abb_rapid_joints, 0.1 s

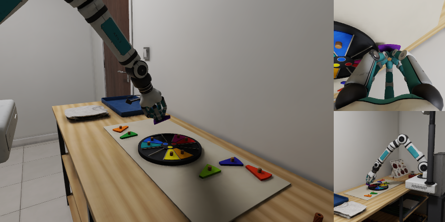R joints -13 33 106 6 11 7, 691 147 102, 48 13 -87, 88 -3 48, 8, tips 0 -12 147, 11 -4 147, 7 9 147, -7 10 147, -11 -4 148. Torso joints 680. Base. Camera 244 -625 386, 52 81 -28, 85 -53 3
MoveAbsJ [-12.6,33.3,105.7,5.9,11.3,6.9], vmax, fine, tool0;
g_MoveTo 7.8;
Set_thumb [0.0,-11.7,146.8];
Set_index [11.4,-3.6,147.0];
Set_middle [7.2,9.5,147.4];
Set_ring [-7.3,9.7,147.3];
Set_little [-10.9,-3.9,147.6];
Set_torso [680.1];
Set_base [0.0,0.0,0.0];

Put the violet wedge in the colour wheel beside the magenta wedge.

MoveAbsJ [-10.9,33.3,105.6,8.3,11.4,20.7], vmax, fine, tool0;
g_MoveTo 0.0;
Set_thumb [0.0,-5.8,143.8];
Set_index [2.6,-0.5,142.0];
Set_middle [0.3,1.6,141.8];
Set_ring [-1.4,1.9,141.5];
Set_little [-1.4,0.0,142.5];
Set_base [-0.1,0.0,0.0];
